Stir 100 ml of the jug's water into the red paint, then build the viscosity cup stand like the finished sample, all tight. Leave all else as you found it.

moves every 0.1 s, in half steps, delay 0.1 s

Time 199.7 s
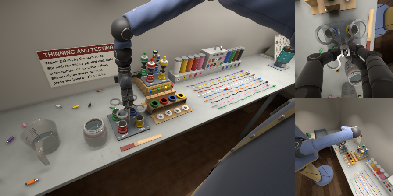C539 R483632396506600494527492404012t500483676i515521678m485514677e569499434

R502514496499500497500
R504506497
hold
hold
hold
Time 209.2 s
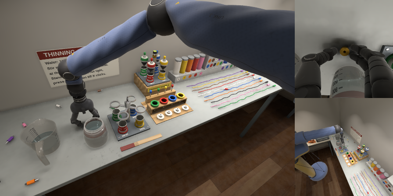C539 R427668386500600500588500547035t500470677i515527678m485528678e518521378

Rt500506500i500495500m500495500
Rt500505500i500495500m500495500
Rt500506500i500495500m500495500
Rt500506500i500495500m500495500
Rt500501500i500494500m500495500
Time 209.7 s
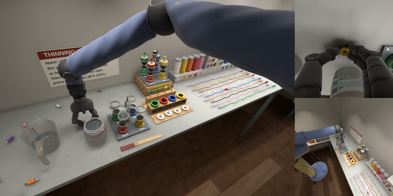C539 R427668386500600500588500547021t500478677i515521679m485521678e518521378

Rt500503499i500497499m500498499
Rt500509496i500494497m500494497
Rt500515494i500491496m500491496
R502494496t500516494i500490496m500489496
R506474497
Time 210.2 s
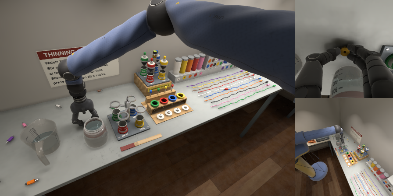C539 R427668386500600500588500547017t500480676i515519678m485520678e518521378

R514448499502496501500
R532418504502488501500t500513495
R552398505500480500500i500490496
R566390508498474499500
R571392507498472499500e577434526
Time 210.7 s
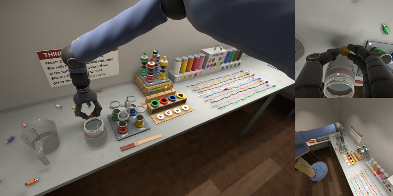C539 R437648387499600501581500559017t500480676i515519678m485520678e531504384

R575396509499472497500e586450526
R581402510499470497500
R586406513499466497500
R592412511499464497500
R598418512499462497500
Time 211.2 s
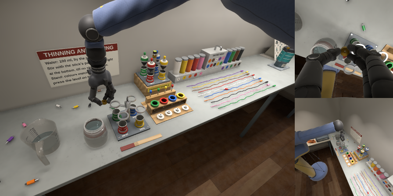C539 R458623391499600501561500579017t500480676i515519677m485520678e557488389

R604428513499460497500
R607448512499458497500
R601470511499460497500e599502510
R566494508499474497500e569524512
R529512504499488497500
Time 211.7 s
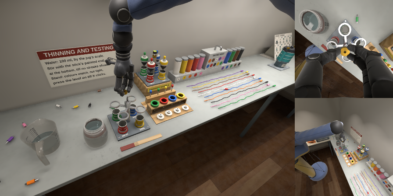C539 R483612394499600500532500595017t500480676i515519677m485520678e583483392

R505516498
R499510497
hold
hold
hold
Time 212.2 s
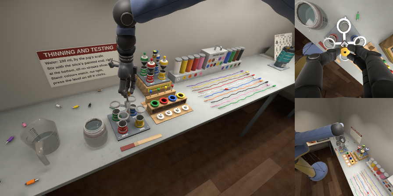C539 R484615394500600500530500595017t500480676i515519677m485520678e583484392

hold
R497506496
R496514495e488508505
R497518496
R499520497
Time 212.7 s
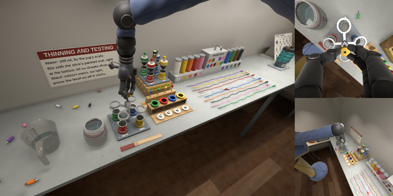C539 R484617394500600500530500595017t500480676i515519677m485520678e582485393

R502530496
R501532498
R502532496
R502522496
R502508496
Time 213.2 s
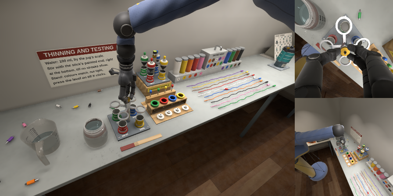C539 R484625394500600500530500595017t500480676i515519677m485520677e580489394

R503500495
hold
hold
R503500495500516500500
R503500495500536500500t500522490i500484494m500482493
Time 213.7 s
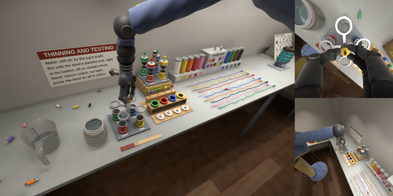C539 R484625394500600500534500594017t500480676i515519677m485520677e580490394

R500500496500564500500t500531484i500476490m500474489e503518504
R500500496500586500500t500532483i500475489m500473488
R500500496499598502500
R502500496499602502500e506528506
R502500496499602502500
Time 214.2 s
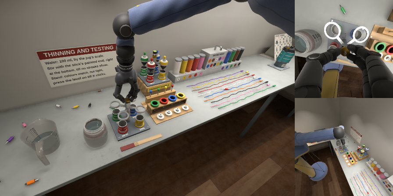C539 R483626395500600500589500546015t500481676i515518677m485519677e582495395

R500500496499602502500
R502500496499602502500e509530505
R503500495499602502500
R501498494500602500500
R501500494500602500500e507522504
